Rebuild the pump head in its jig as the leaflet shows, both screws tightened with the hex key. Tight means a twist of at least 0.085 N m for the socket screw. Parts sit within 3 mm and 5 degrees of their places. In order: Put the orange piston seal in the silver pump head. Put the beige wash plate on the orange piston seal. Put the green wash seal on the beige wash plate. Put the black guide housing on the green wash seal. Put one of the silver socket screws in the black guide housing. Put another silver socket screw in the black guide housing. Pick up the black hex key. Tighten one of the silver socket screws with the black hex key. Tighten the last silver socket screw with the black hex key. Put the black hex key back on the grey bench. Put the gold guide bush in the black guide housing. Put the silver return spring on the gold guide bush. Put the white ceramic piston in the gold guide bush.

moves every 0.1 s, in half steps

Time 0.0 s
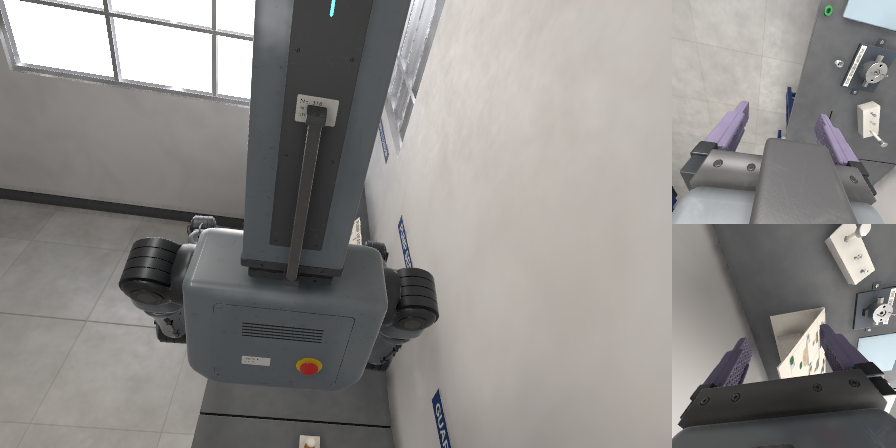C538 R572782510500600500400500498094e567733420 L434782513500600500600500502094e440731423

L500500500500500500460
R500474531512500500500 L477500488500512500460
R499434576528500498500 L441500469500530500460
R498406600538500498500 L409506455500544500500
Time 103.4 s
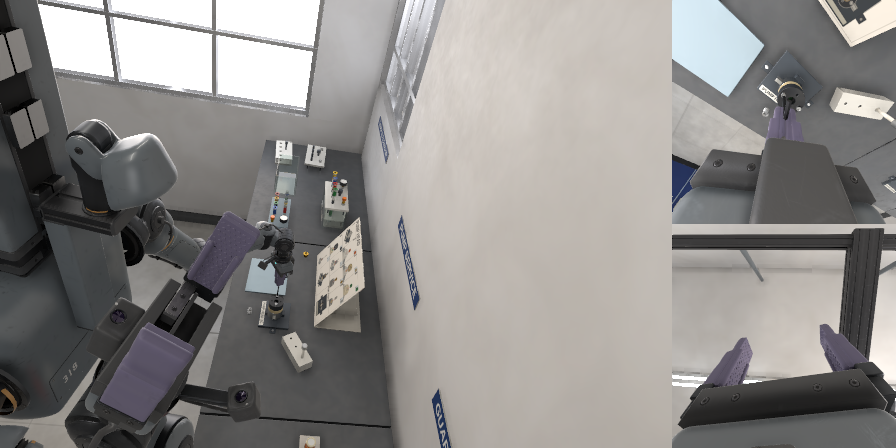C538 R491547296538408494519502598094e477688299 L498804535500600499562499422004e439727477

L498500500500392500500
L500500500500394502500
L500500500500394502500
L500500500502392500500
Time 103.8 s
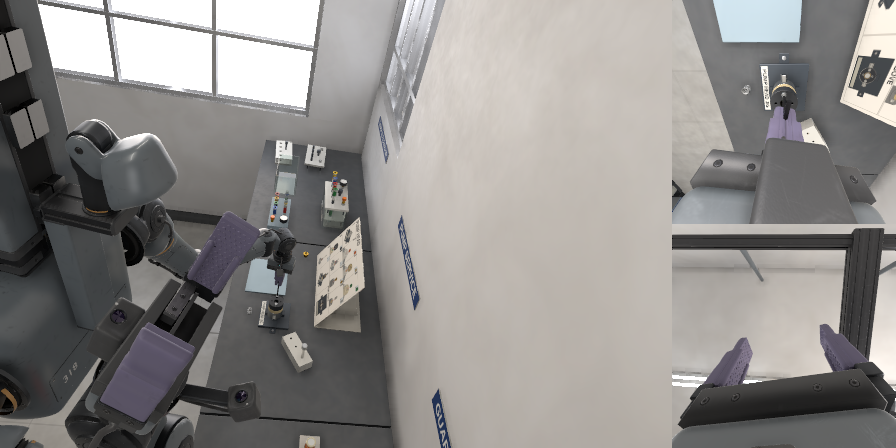C538 R491547296538408494519502598094e477688299 L498804535500600499600500494004e440730469

L500500500502392500500
L500500500500392500500
L500498502500392500500
L500500498500394502500
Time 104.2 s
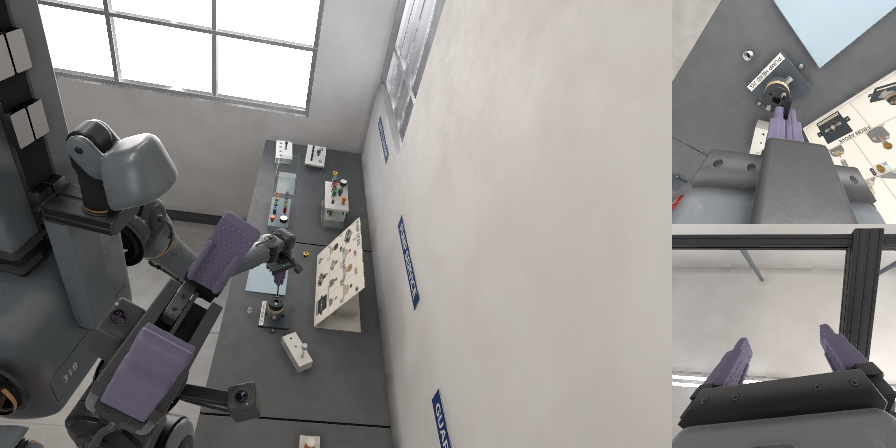C538 R491547296538408494519502598094e477688299 L498804535501600500571500570004e443732465

L500502498500394502500
L500500500500392500500
L500500500500392500500
L500500500500392502500
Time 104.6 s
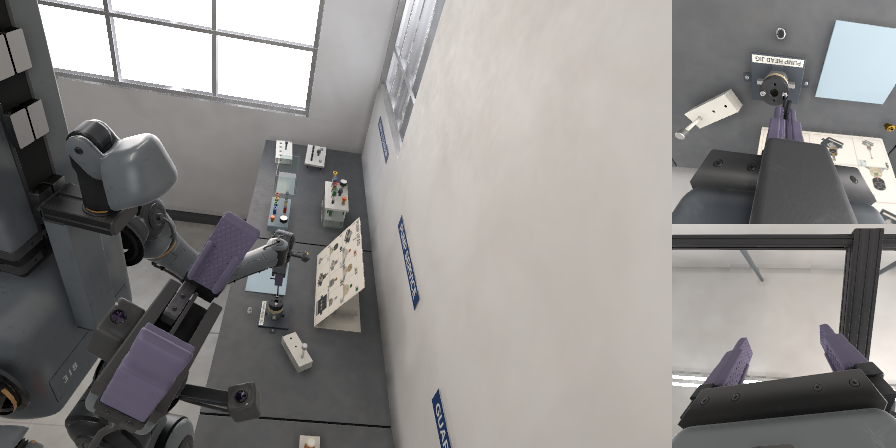C538 R491547296538408494519502598094e477688299 L498805534501600500496500600004e448730463

L500500500500392502500
L500498502500394500500e531482504
L500498500500394500500
L500500500500392502500
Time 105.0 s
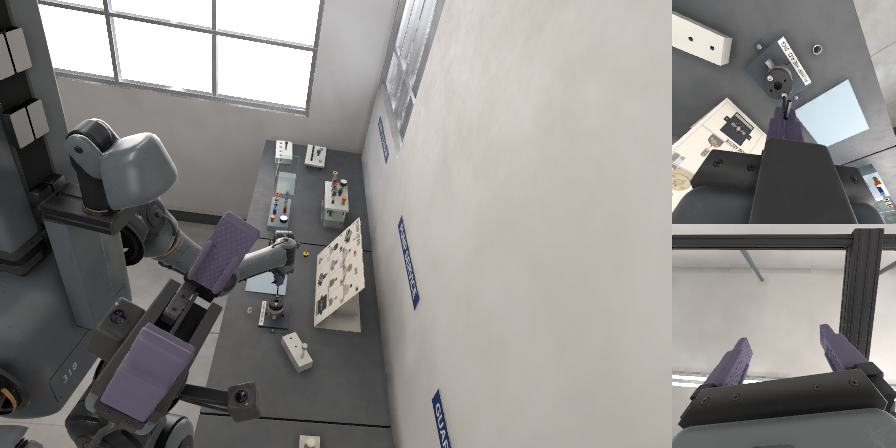C538 R491547296538408494519502598094e477688299 L498804534501600500423500564004e456726463

L502500500498400502500
L502500500498440500500
L500500500500480500500
hold
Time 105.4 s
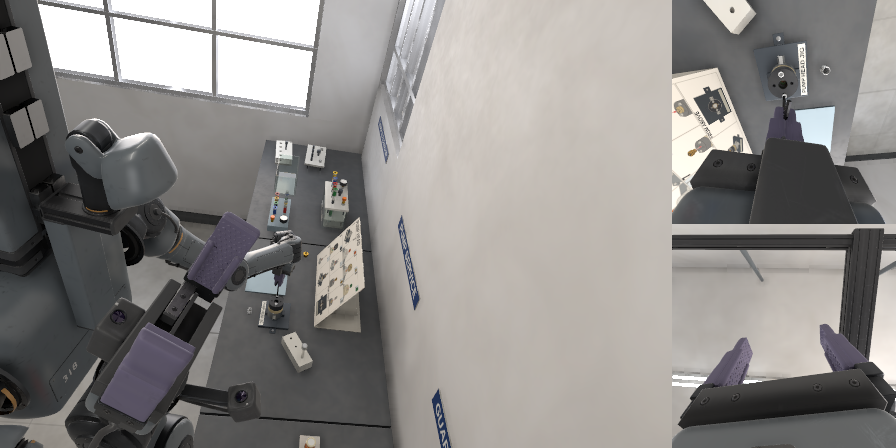C538 R491547296538408494519502598094e477688299 L498805534500600500405500530004e462722464

hold
L500502502
L500506500
L500508500
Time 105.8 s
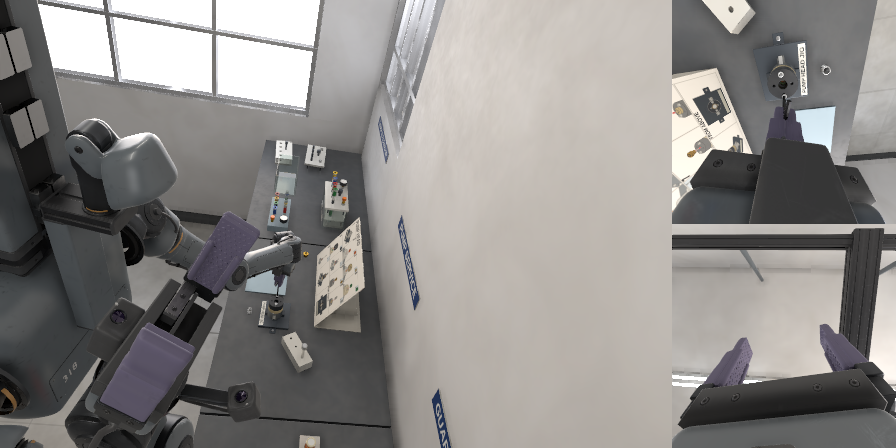C538 R491547296538408494519502598094e477688299 L498805534500600500405500531004e462722464

L500510500500508500500e493506497
L500506500500546500500e477518497
L498504500502588500500
L498500500502606500500
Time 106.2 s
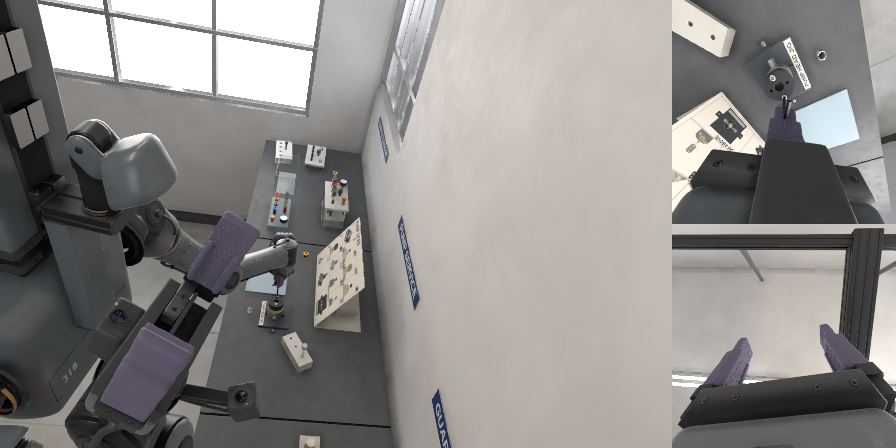C538 R491547296538408494519502598094e477688299 L498806534500600500428500569004e458725464

L500500500500610500500
L500500500500610500500
L500500500500610500500
L500500500500610500500
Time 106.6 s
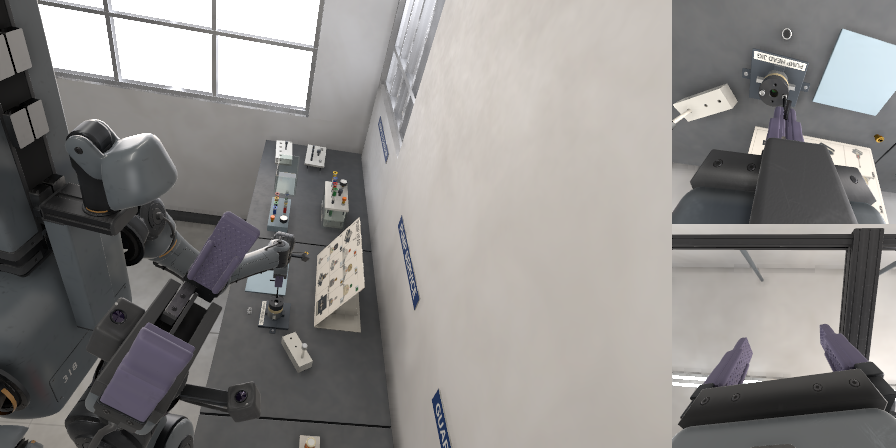C538 R491547296538408494519502598094e477688299 L498806534500600500505500600004e450730463

L498500502500610500500
L498500502500608500500
L498500502500608500500
L500500502502608500500
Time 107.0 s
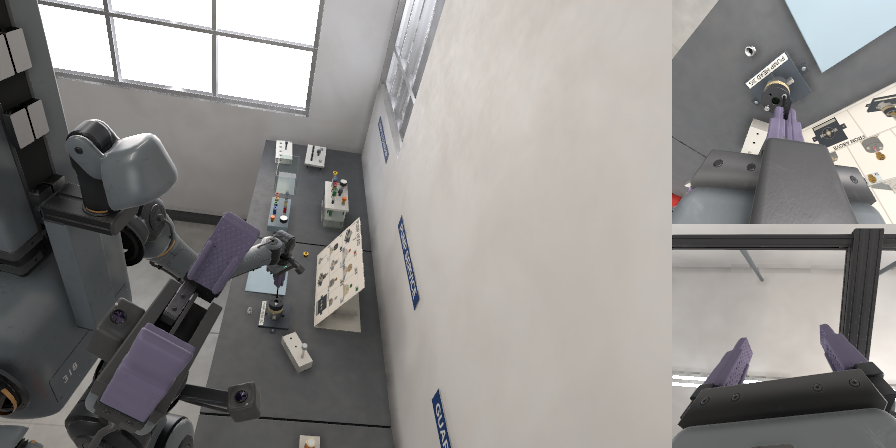C538 R491547296538408494519502598094e477688299 L498806535501600499578500563004e444731464

L500500502502608502500e476498521
L500500502502608502500
L500500502500608500500
L500500502500608500500
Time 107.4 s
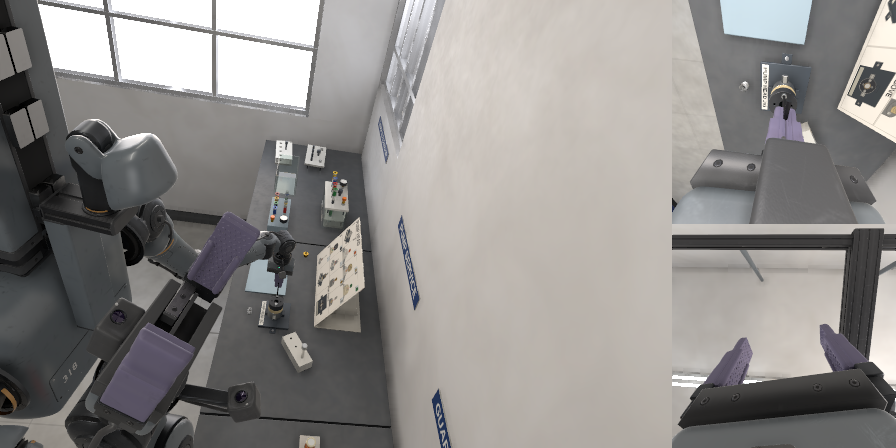C538 R491547296538408494519502598094e477688299 L498806535500600500600500494004e440730469

L500500502500608500500
L500500502500608500500
L502500502502610500500
L502500500502610500500
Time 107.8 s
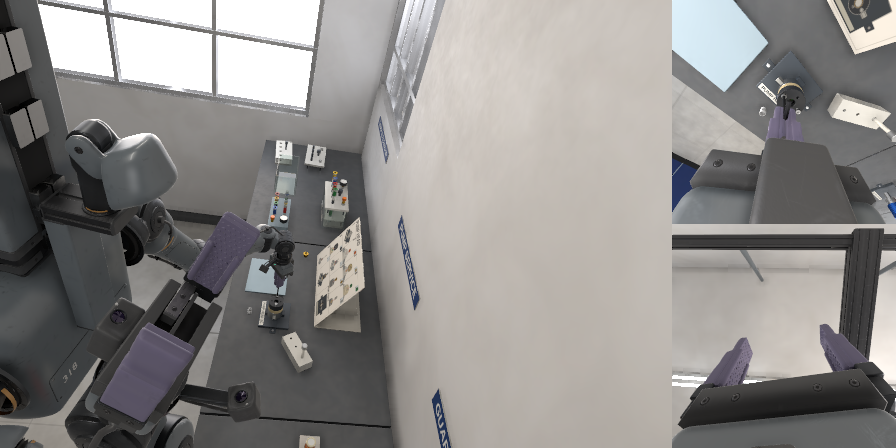C538 R491547296538408494519502598094e477688299 L498806535500600500553500415004e439727476

L502500500500608500500
L502500502500608500500
L502500500500608498500
L500500500500608498500
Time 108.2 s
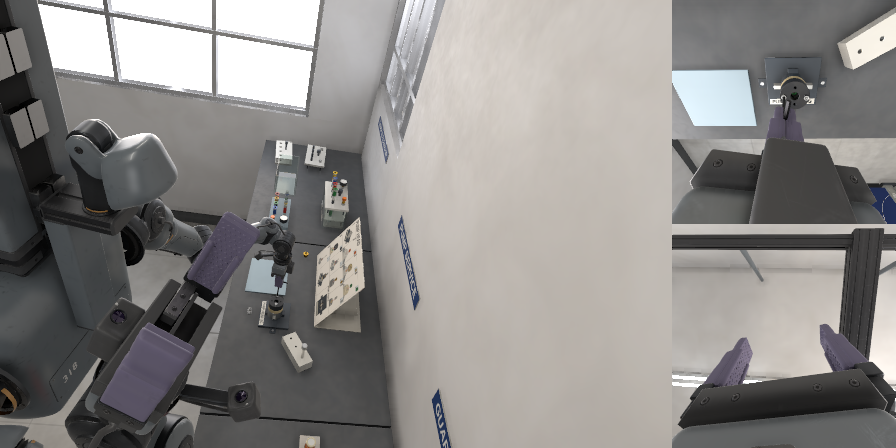C538 R491547296538408494519502598094e477688299 L498807535500600500482500402004e438721485

L500500500500608500500
L500500500502608500500
L500500498502608500500
L500500500502608502500
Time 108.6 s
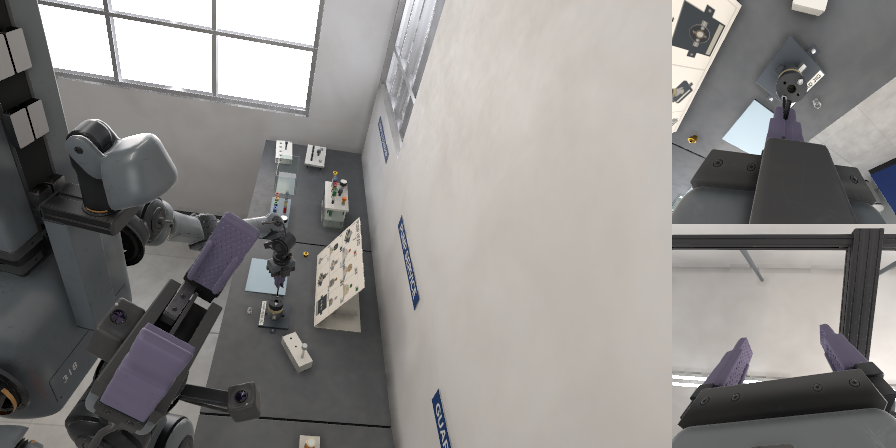C538 R491547296538408494519502598094e477688299 L498807534501600500410500457004e438714492

L500500500500608502500
L500500500500608500500
L498500500502602500500e498486513
L498500500502564500500
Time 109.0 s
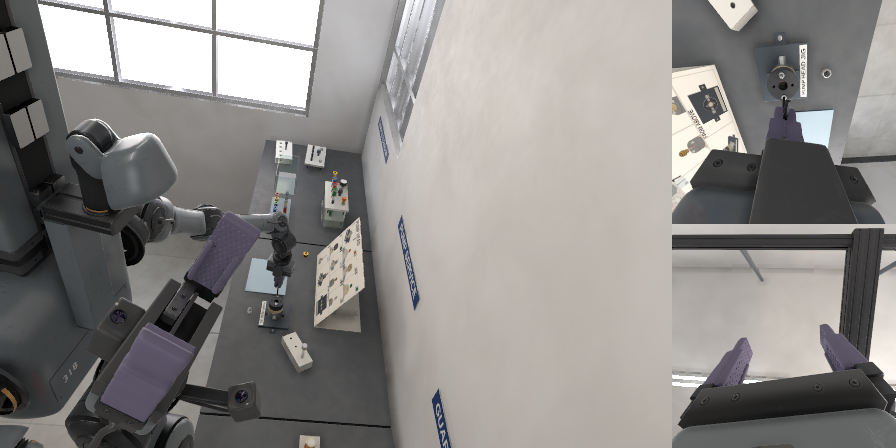C538 R491547296538408494519502598094e477688299 L498807534500600500405500531004e440709496

hold
L502500500500506500500
hold
hold
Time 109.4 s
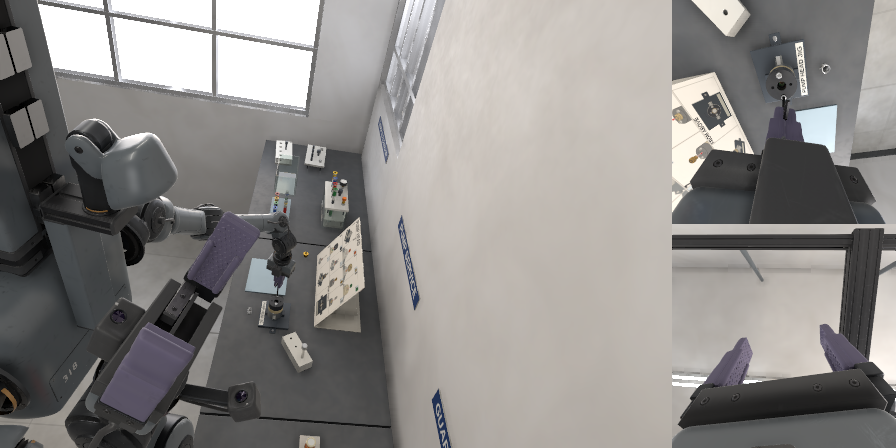C538 R491547296538408494519502598094e477688299 L498807534499600500406500535004e440709496

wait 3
L502500498
hold
hold
L502500498500526498500
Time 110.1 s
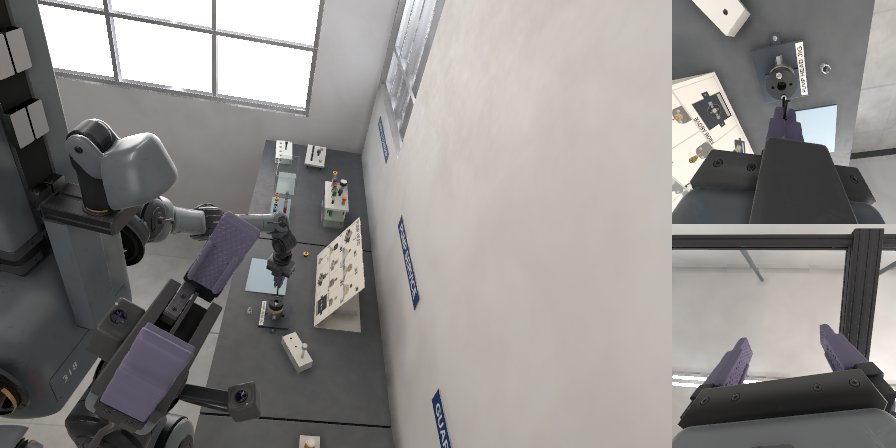C538 R491547296538408494519502598094e477688299 L498807534499600500406499535004e440709496

L502500498500546498500
L502502498500534500500
hold
L502500498500504498500
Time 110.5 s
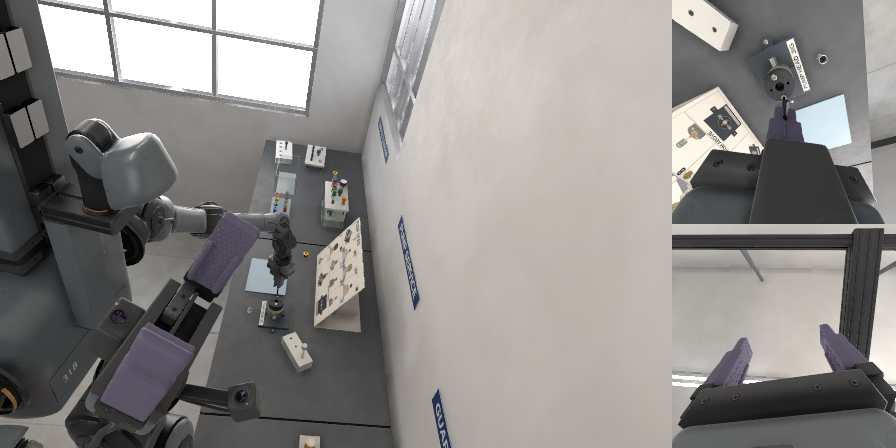C538 R491547296538408494519502598094e477688299 L498807534499600500416499554005e441708497

hold
hold
L502500498500486498500
L502500498500472498500
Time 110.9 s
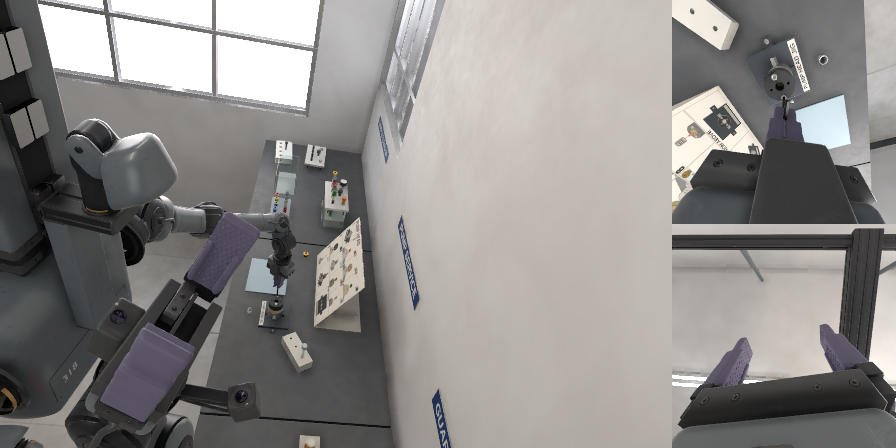C538 R491547296538408494519502598094e477688299 L498807534500600500414500551005e440708497

L502496500500478500500
L502494500498488500500
hold
L502498500500498498500
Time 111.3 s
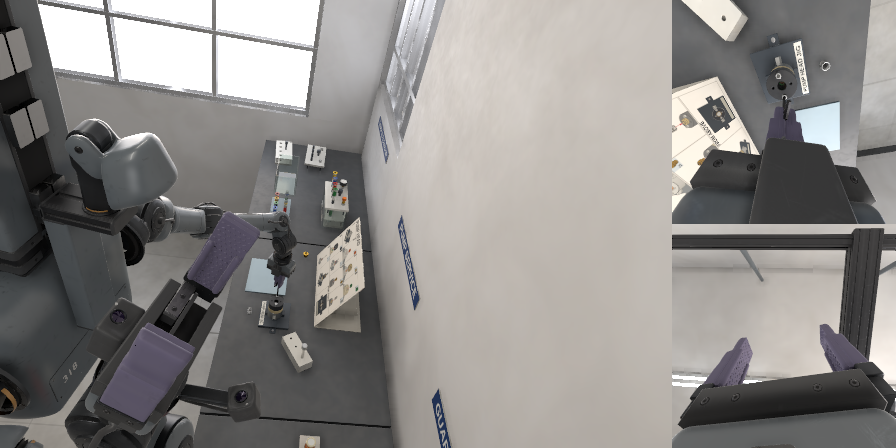C538 R491547296538408494519502598094e477688299 L498806534500600500409500541004e440708497

hold
L500500500
L498498500
L498490500
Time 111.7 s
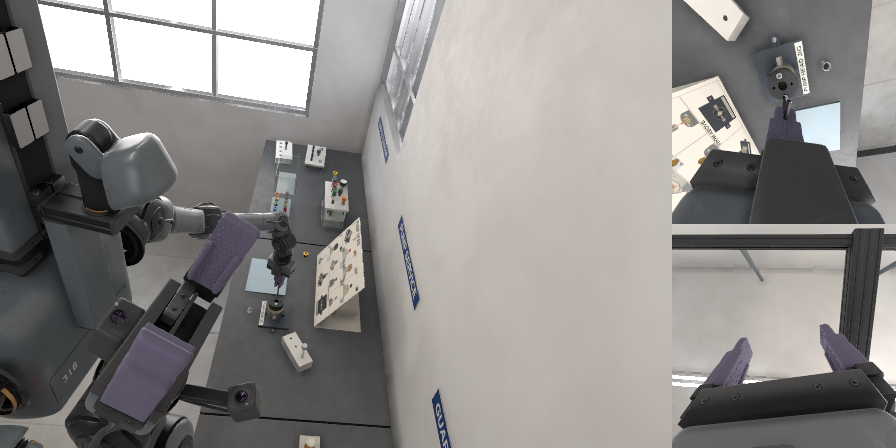C538 R491547296538408494519502598094e477688299 L498806534501600500409501541004e439708497

L500484500500492500500
L500484500500464500500
L500492498498432500500e496516489
L499496496498412500500e496524482
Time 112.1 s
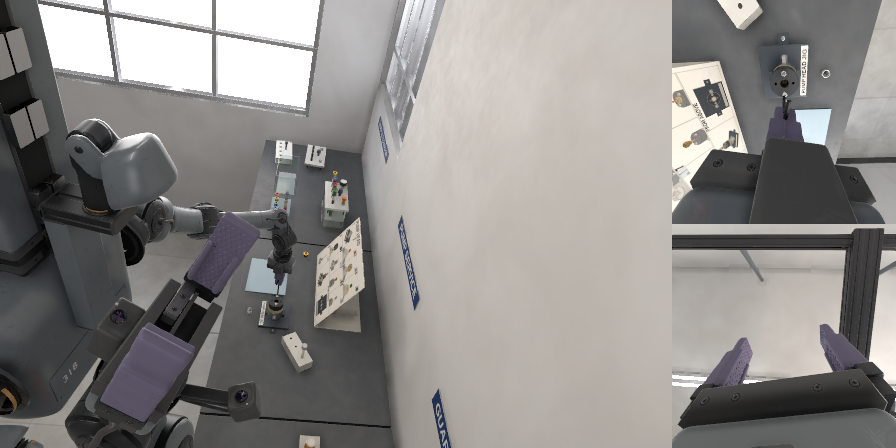C538 R491547296538408494519502598094e477688299 L498803534501600500401501514004e438710497

L501496494500402502500
L501496494500400502500
L501498494500398500500
L501498494500398500500
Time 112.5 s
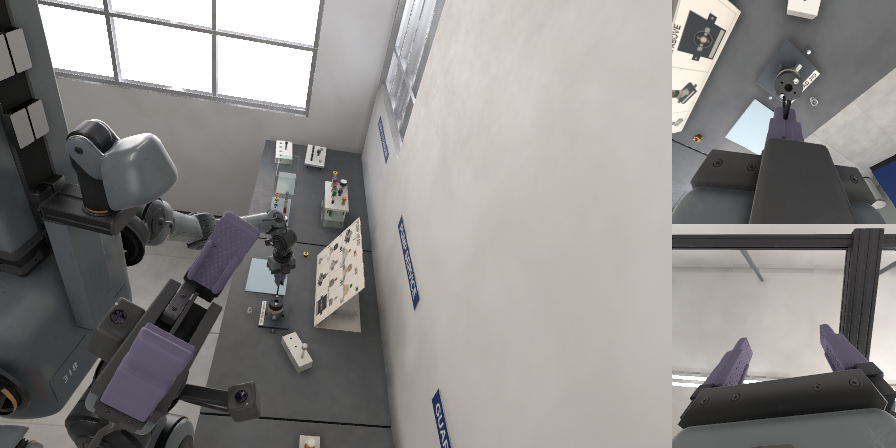C538 R491547296538408494519502598094e477688299 L498802533500600500419500441004e437715492

L498498492500398500500e497532466
L500498492500398500500e498534462
L500502492500398500500e502532461
L501500494500398500500
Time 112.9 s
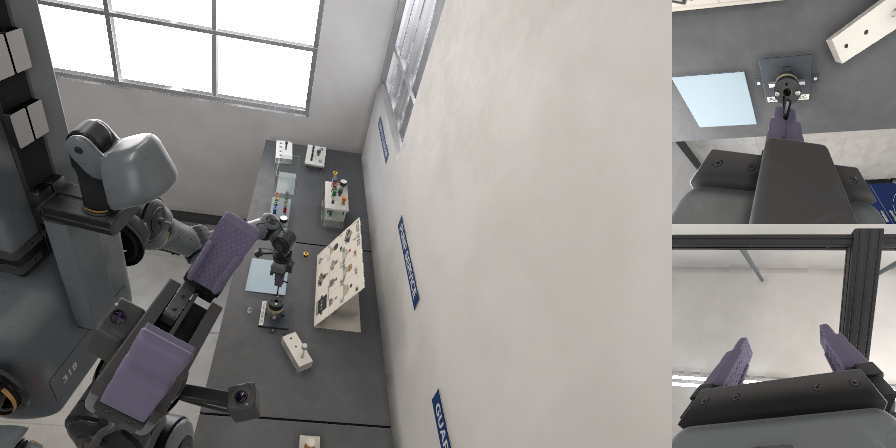C538 R491547296538408494519502598094e477688299 L498802531501600500485500401004e436722484

L498500492500398500500
L500500492500398502500
L501500494500400502500
L501500494500400500500
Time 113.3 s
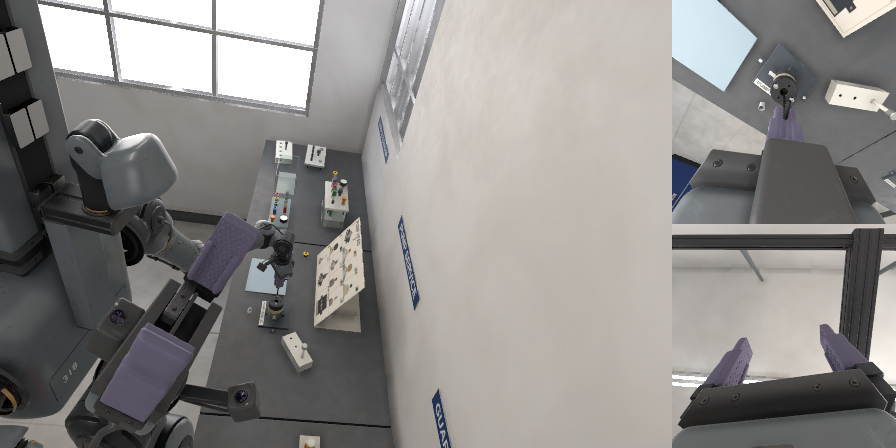C538 R491547296538408494519502598094e477688299 L498801529500600500559500420004e437728475

L500500492500398500500
L500500492500398500500
L501500494502400500500
L501502494502400500500
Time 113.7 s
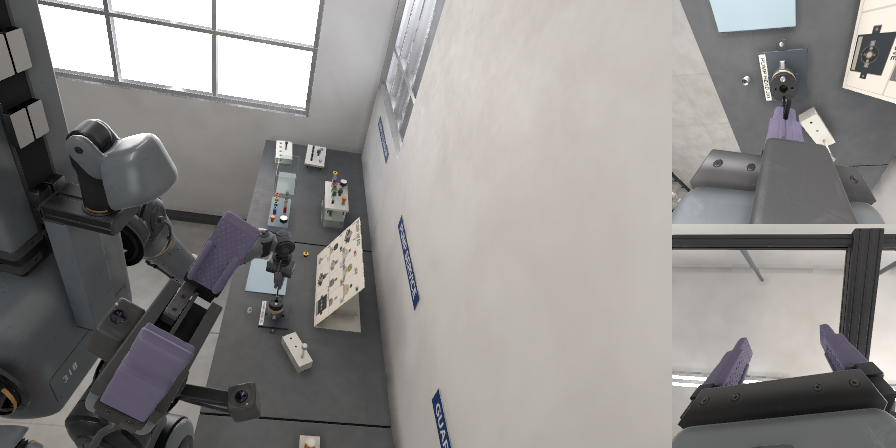C538 R491547296538408494519502598094e477688299 L498801528500600500599499486004e438733465

L500502492500398502500
L500502492500400500500
L501500494500400500500
L498502492500398500500
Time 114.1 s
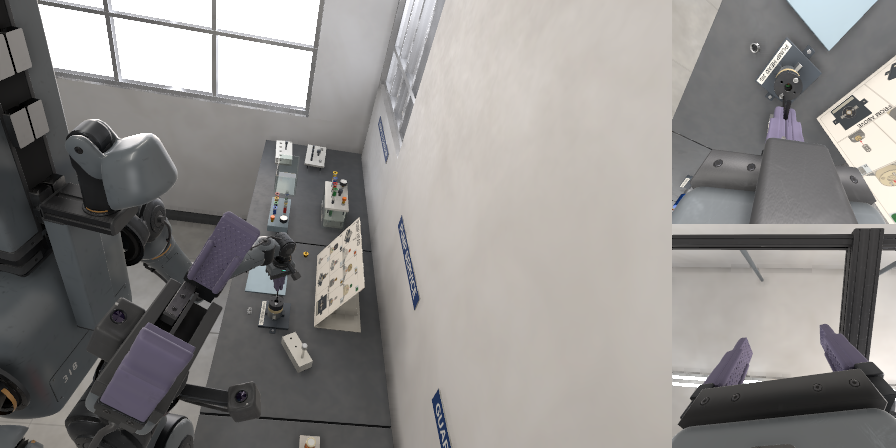C538 R491547296538408494519502598094e477688299 L498802526500600500586500552004e439735459

L501502494500398502500
L499504494500398502500
L501504494500400500500
L499504494500400500500
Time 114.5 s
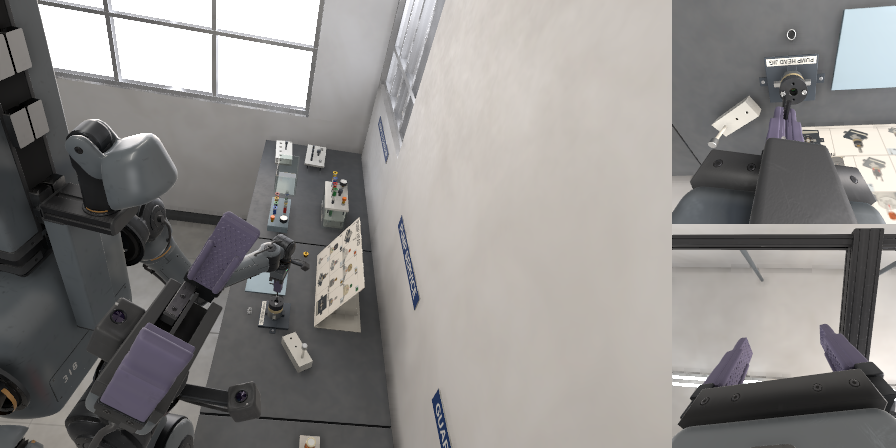C538 R491547296538408494519502598094e477688299 L498803525501600499514501599004e441735456

L501504496500402502500e507500496
L502504498500418502500
L498504500500440500500
L500502500500468500500
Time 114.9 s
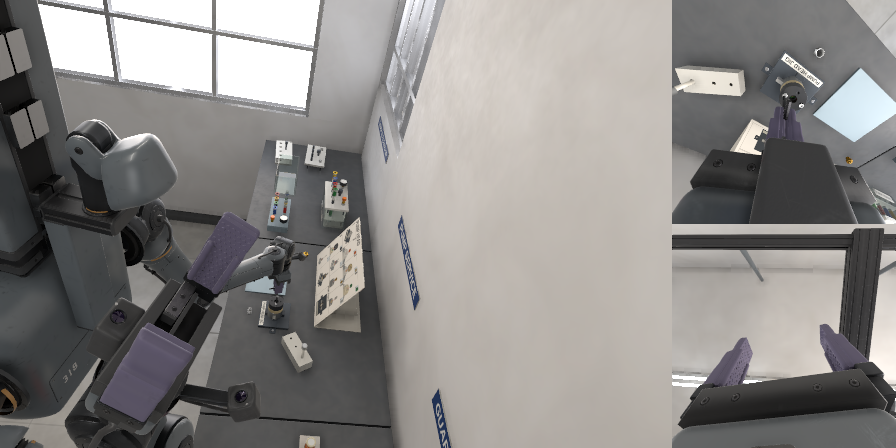C538 R491547296538408494519502598094e477688299 L498803524500600499457501590004e443735455

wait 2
L500500500500500500500
hold
L500502500
L500504500
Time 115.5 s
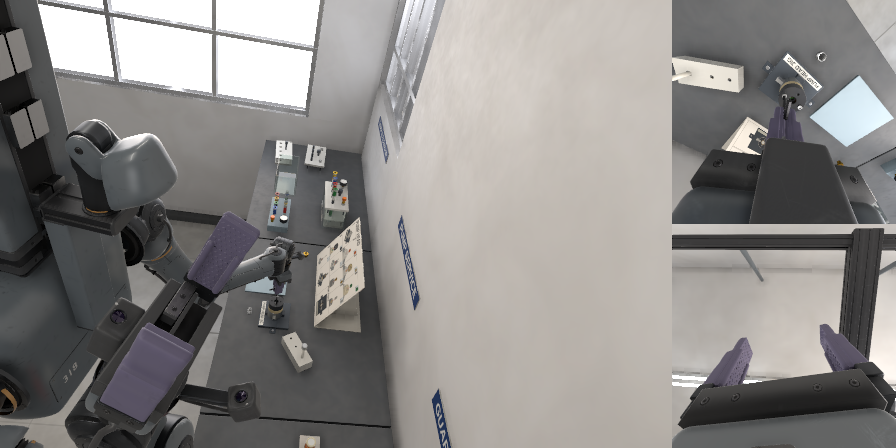C538 R491547296538408494519502598094e477688299 L498804524500600500449500586004e443735455

L500506500
L500508500
L500506500502514500500
L498504500502542500500
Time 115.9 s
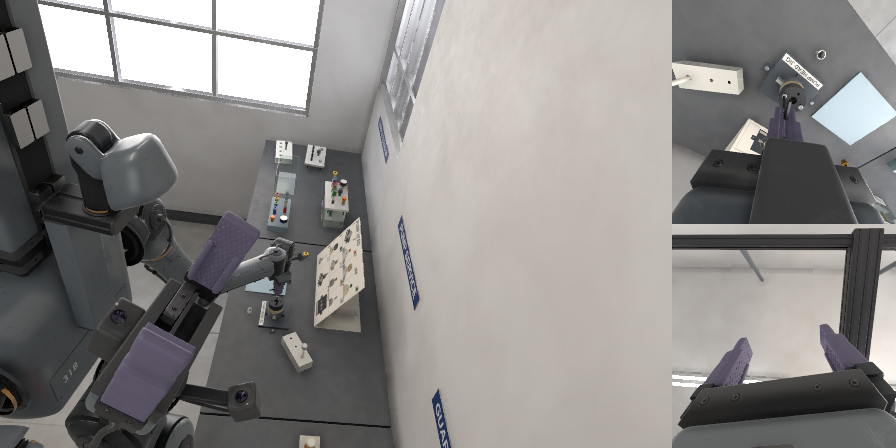C538 R491547296538408494519502598094e477688299 L498805524500600500453500588004e443735455

L498504500500566500500
L498504500500582500500
L498504498500590500500
L498504498500590500500
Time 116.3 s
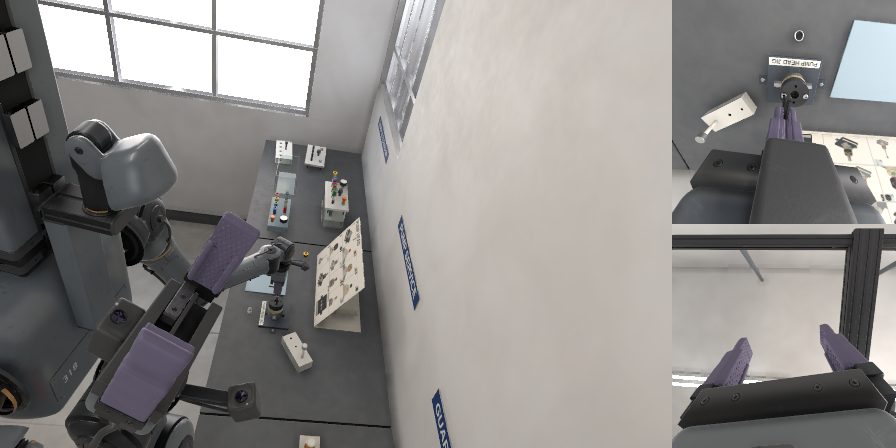C538 R491547296538408494519502598094e477688299 L498805524501600500518500598004e440736456

L498504498500594502500
L498506498500600502500
L498508498500580500500
L498508498500540500500
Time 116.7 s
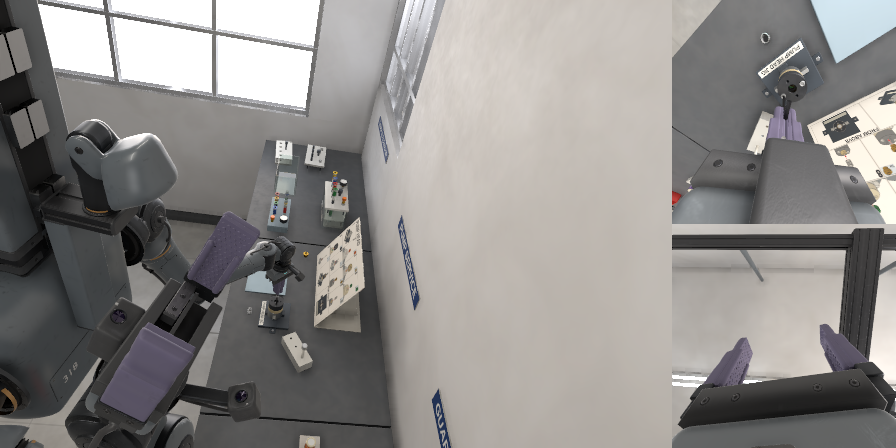C538 R491547296538408494519502598094e477688299 L498805525500600500569500572004e438736458

hold
hold
L497500496500494500500
L497494496500480500500
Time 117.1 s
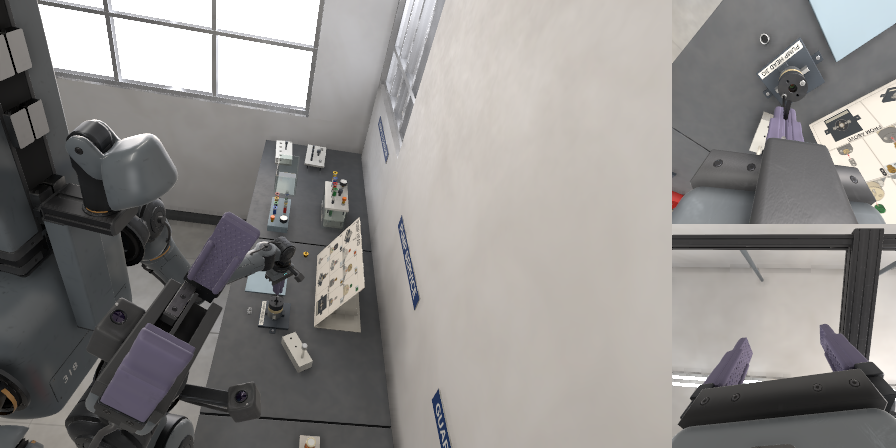C538 R491547296538408494519502598094e477688299 L498805524500600500570500572004e438736458

L500492498500446500500
L502494502500414500500
L502498500500400500500
L500498500500404500500
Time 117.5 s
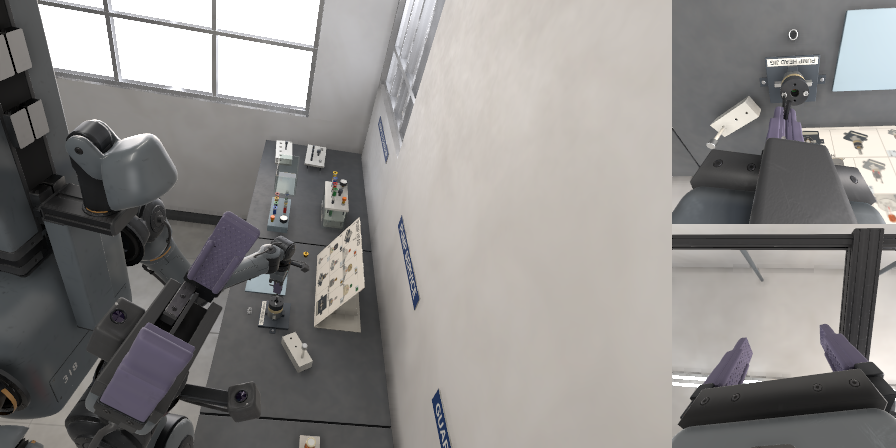C538 R491547296538408494519502598094e477688299 L498804524500600500512500599004e440736456

L500500498500442500500
L500500500500482500500
hold
hold
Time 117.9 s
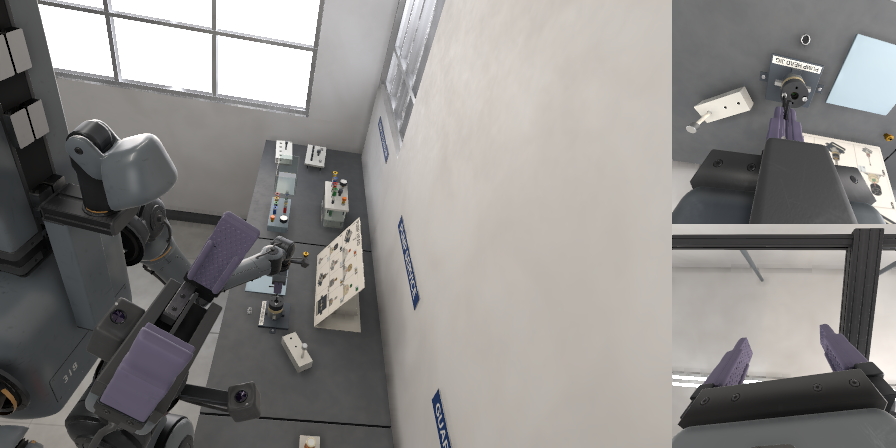C538 R491547296538408494519502598094e477688299 L498804524500600500495500600004e441735455

L500504500
L500508500e495500503
L500508502
L498506502500504500500
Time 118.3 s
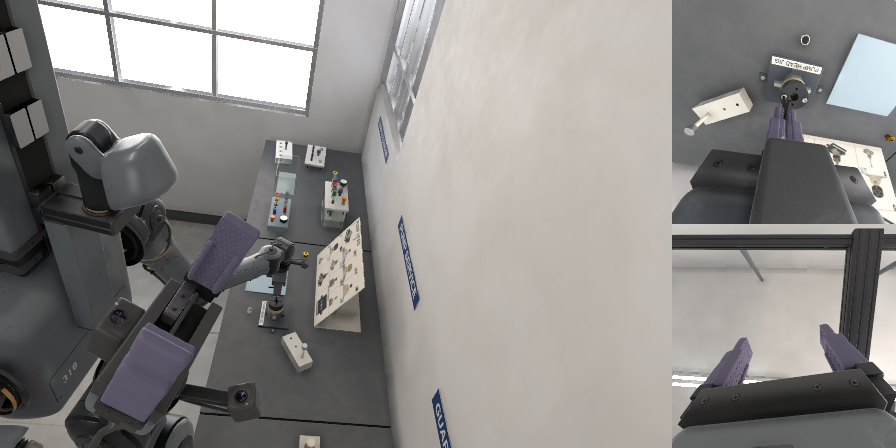C538 R491547296538408494519502598094e477688299 L498805524500600500496500600004e440735456

L500502500500528500500
L500500500500554500500
L500500500500574500500
L500500500500586500500
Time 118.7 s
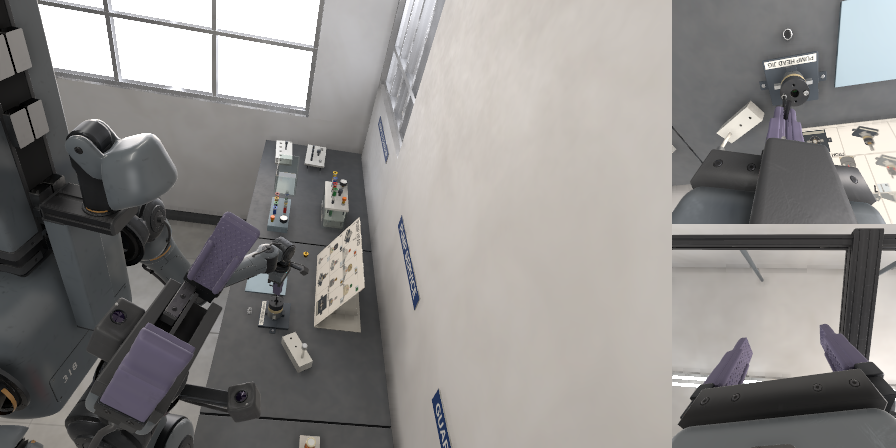C538 R491547296538408494519502598094e477688299 L498805524500600500540500592004e439735457

L500500500500590500500
L500500502500590500500
L500502502500596500500
L500504500502594500500
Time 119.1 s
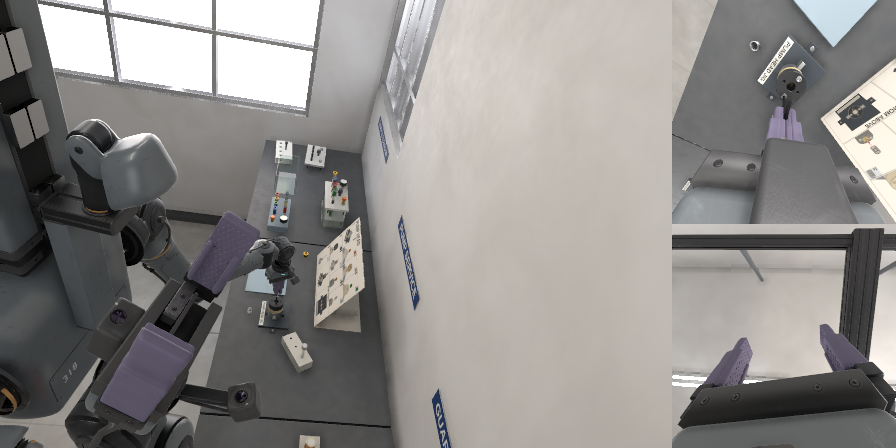C538 R491547296538408494519502598094e477688299 L498805524501600499591500542004e438735459

L500504500502558500500
hold
L500502500500502502500
hold
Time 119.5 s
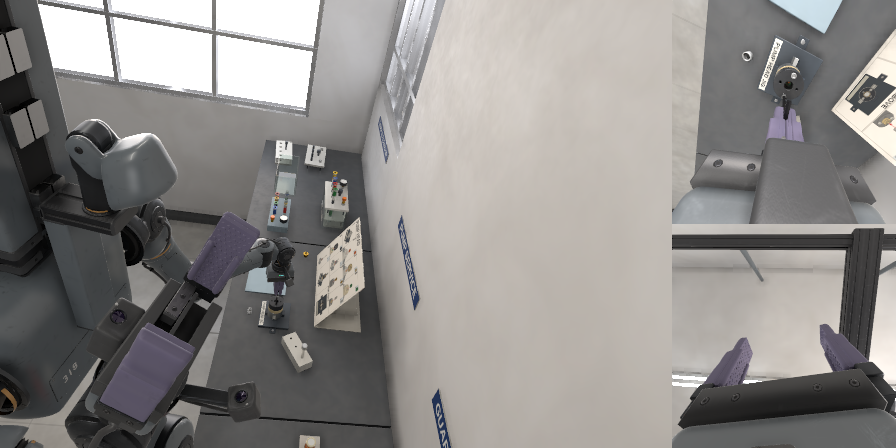C538 R491547296538408494519502598094e477688299 L498806524500600500597500526004e437735461

hold
L500500500500546500500e495496517
L500500500500596500500
L500500500500610500500
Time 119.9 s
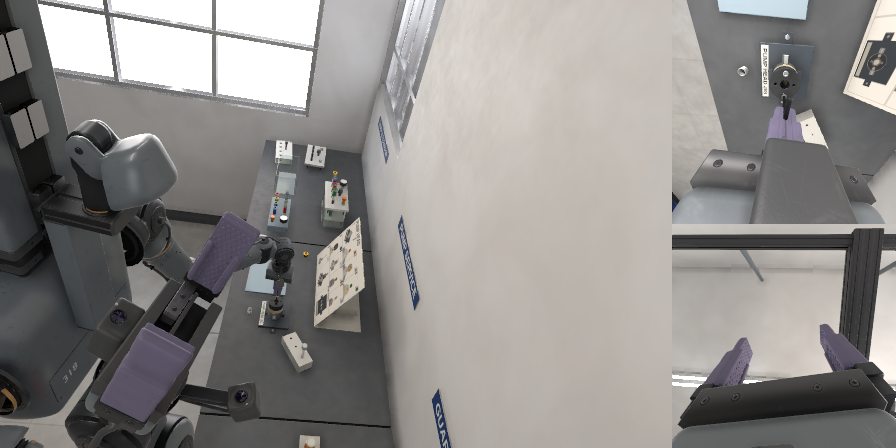C538 R491547296538408494519502598094e477688299 L498806524500600500598500480004e436734464

L500500500500612500500
L500500500500612500500
L500500500502612500500
L500500500502612500500
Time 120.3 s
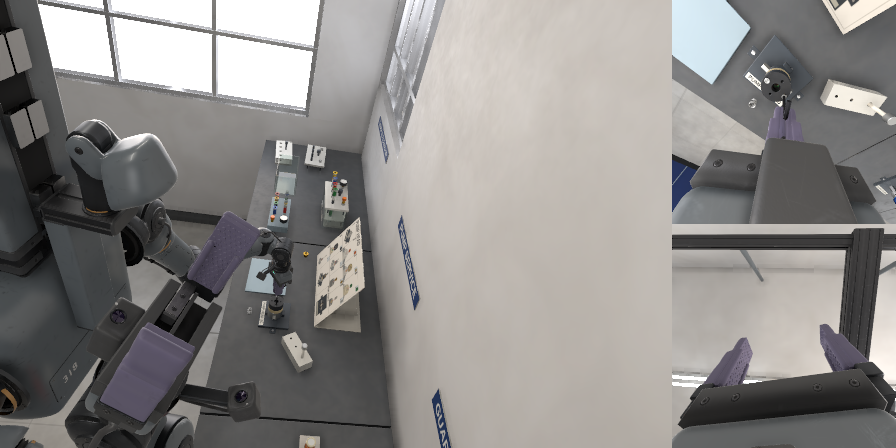C538 R491547296538408494519502598094e477688299 L498806524501600500548500412004e435730472

L502500500500610500500
L502500500500610502500
L500500500500612500500
L500500500500612500500
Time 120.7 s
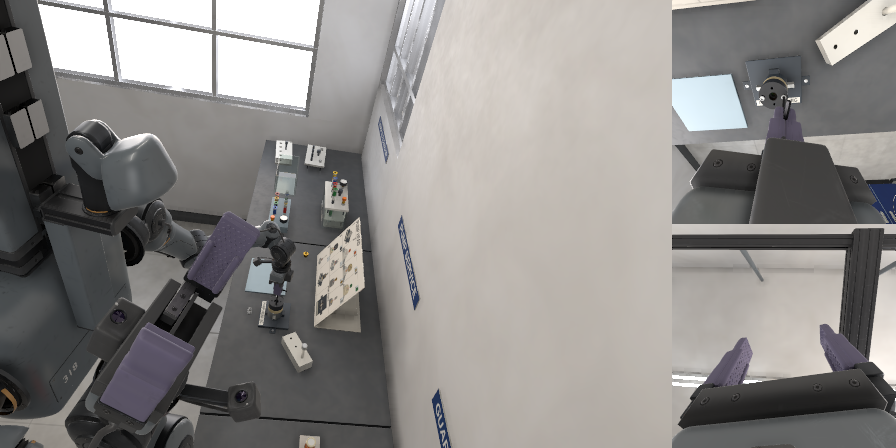C538 R491547296538408494519502598094e477688299 L498806524500600500464500407004e434724483

L500500500500610500500
L500500500502610500500
L498500498502610500500
L498500500502610502500
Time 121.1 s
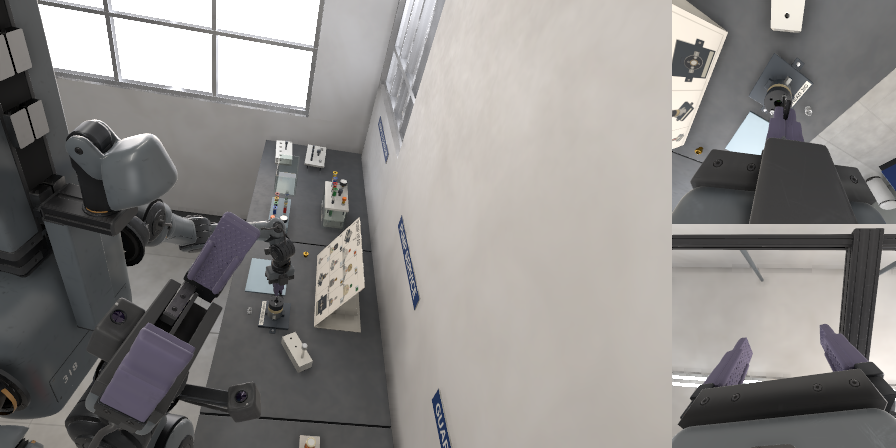C538 R491547296538408494519502598094e477688299 L498806524501600500406501466004e433717491

L498500500500612502500
L498500500500612500500e504476522
L498500500502610500500
L500500500502610500500
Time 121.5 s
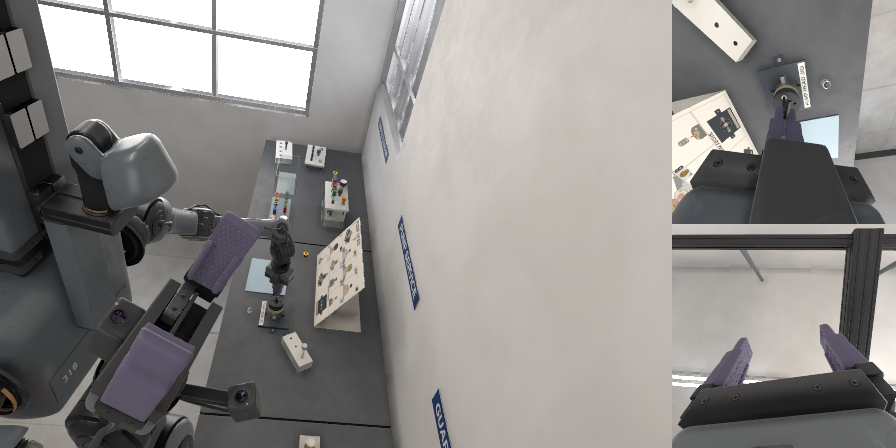C538 R491547296538408494519502598094e477688299 L498806524501600500413501549004e433711497

L500500502500612502500
L500500500502612500500e508476519
L500500500502612500500
L500500500500612500500
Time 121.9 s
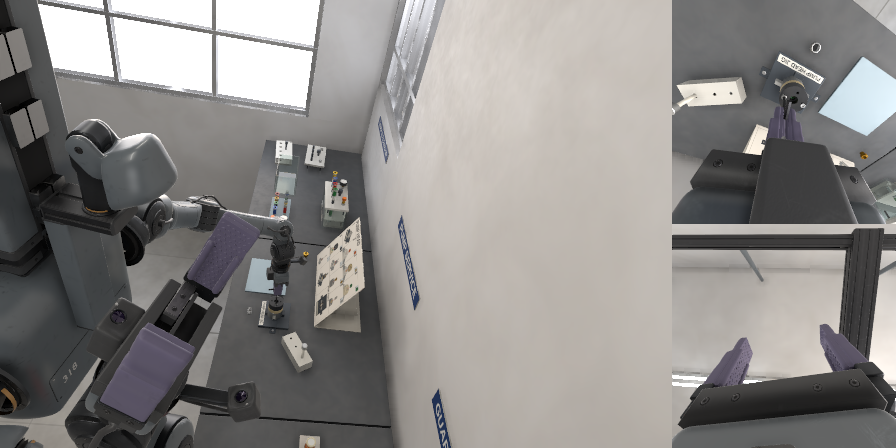C538 R491547296538408494519502598094e477688299 L498806524500600500481500598004e435705501

L500500500500604500500e509480513
L500500500500562500500
L500500500500520500500
hold
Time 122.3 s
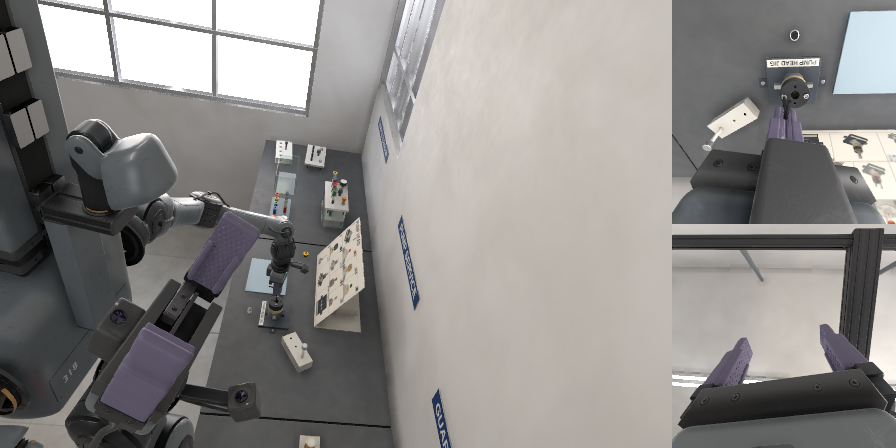C538 R491547296538408494519502598094e477688299 L498806524500600500520500598004e436702503

L500500500500500500500
hold
L500494500500494500500
L500488500500480500500
L500488500500444500500
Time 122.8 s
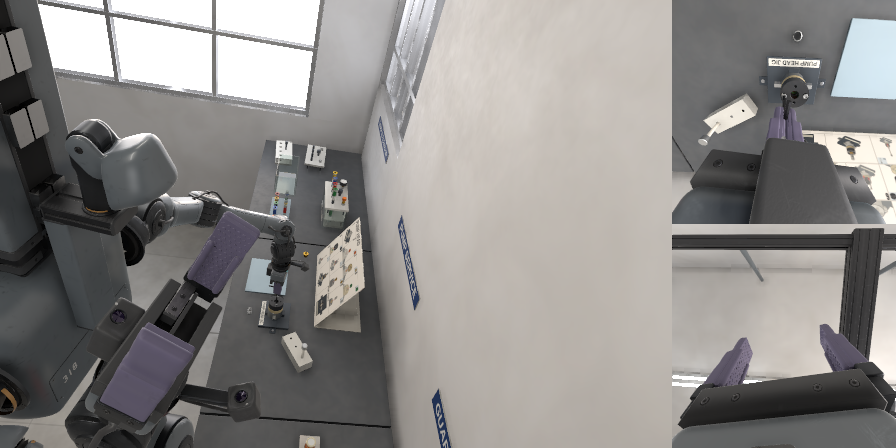C538 R491547296538408494519502598094e477688299 L498804524500600500507500600004e435702503

L500494500500410500500
L500500498500396500500e492528483
L500500498500392500500
L500500498500390500500
